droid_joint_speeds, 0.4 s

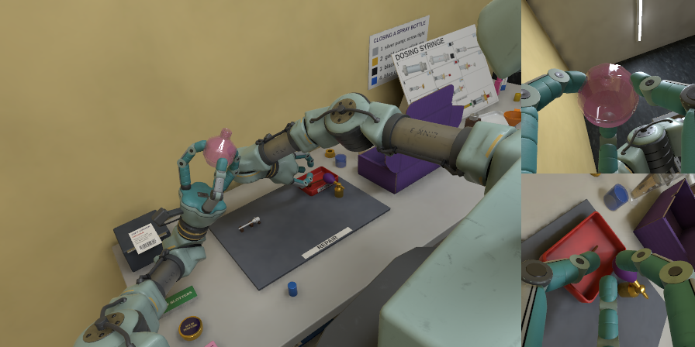R joints 89 8 -129 49 -151 123 -17, 633 -323 84, 1 -85 -53, -95 -17 25, 18, tips 0 -17 146, 15 8 147, -14 8 147. L joints 70 17 -94 66 8 119 108, 504 13 352, -27 -40 88, -89 44 -7, 43, tips 0 29 146, 26 -15 146, -25 -15 146. Torso joints 379. Base. Camera 20 278 668, 67 -48 -56, -65 -75 -14

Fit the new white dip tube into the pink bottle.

[0.10, 0.01, 0.21, 0.07, 0.16, -0.02, -0.03, 0.59, 0.000, -0.054, 0.001, 0.046, 0.031, 0.000, -0.048, 0.026, 0.000, -0.07, -0.05, 0.02, 0.01, 0.10, 0.06, 0.04, 0.80, 0.000, 0.000, 0.000, 0.000, 0.000, 0.000, 0.000, 0.000, 0.000, 0.000, 0.000, 0.000, 0.000]
